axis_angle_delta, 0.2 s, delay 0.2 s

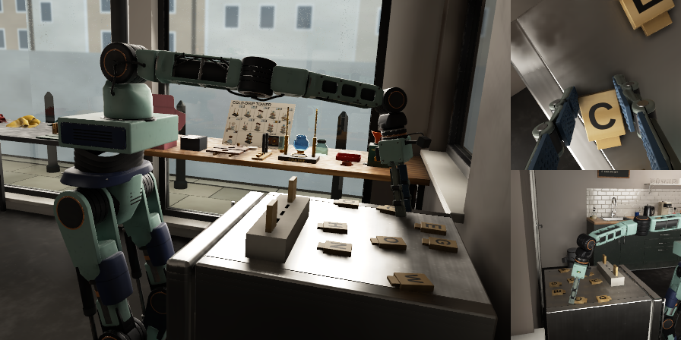R 780 119 875, 23 -7 -97, -30 -95 0, 45. Base. Camera 700 -1046 1205, -27 94 -22, 96 28 4

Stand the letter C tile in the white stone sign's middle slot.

position: 0.0 -0.1 0.3; rotation: -0.01 0.05 -1.00 0.5; gripper: 3.5
base: 0.0 0.0 0.0
